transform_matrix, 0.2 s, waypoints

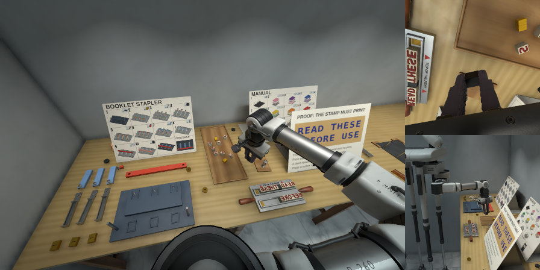R 651 -168 917, 10 -10 -99, 71 70 0, 19. Base. Camera 252 7 1420, 72 6 -69, 8 -100 0
matrix: -0.694 0.712 0.102 0.651 0.705 0.702 -0.103 -0.168 -0.145 0.000 -0.989 0.917; gripper: 0.019
base: 0.000 0.000 0.000

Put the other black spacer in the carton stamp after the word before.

matrix: -0.563 0.823 0.074 0.603 0.815 0.567 -0.119 -0.205 -0.140 -0.007 -0.990 0.904; gripper: 0.000
